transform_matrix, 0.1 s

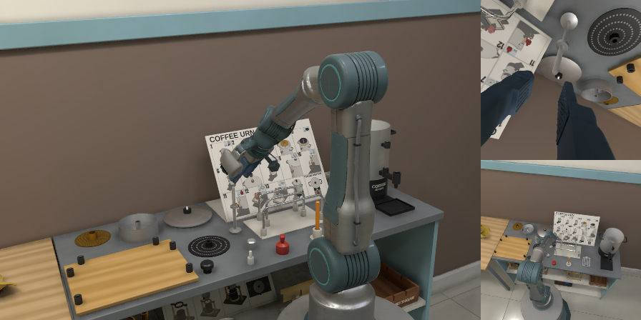R 503 60 1020, 58 27 -77, -42 91 -1, 36. Base. Camera -759 573 1550, 87 -37 -33, -40 -91 -4
matrix: -0.694 -0.423 0.583 0.503 -0.329 0.906 0.266 0.060 -0.641 -0.007 -0.768 1.020; gripper: 0.036
base: 0.000 0.000 0.000

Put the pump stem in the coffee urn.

matrix: -0.694 -0.423 0.582 0.506 -0.329 0.906 0.266 0.059 -0.640 -0.007 -0.768 1.009
